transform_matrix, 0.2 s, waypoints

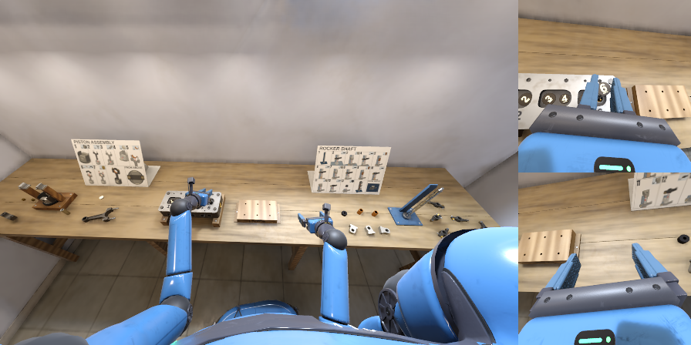R 461 -308 168, 76 -4 -65, -5 -100 0, 94. L 649 173 196, 75 -26 -61, -33 -94 -1, 24. Base. Camera 108 -11 906, 66 -10 -74, -15 -99 0
right matrix: 0.650 -0.050 0.758 0.461 -0.032 -0.999 -0.038 -0.308 0.759 0.000 -0.651 0.168; gripper: 0.094
left matrix: 0.576 -0.329 0.749 0.649 -0.206 -0.944 -0.256 0.173 0.791 -0.007 -0.611 0.196; gripper: 0.024
base: 0.000 0.000 0.000

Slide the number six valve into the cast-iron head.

left matrix: 0.575 -0.328 0.749 0.648 -0.208 -0.945 -0.254 0.173 0.791 -0.010 -0.612 0.184; gripper: 0.015
base: 0.000 0.000 -0.001
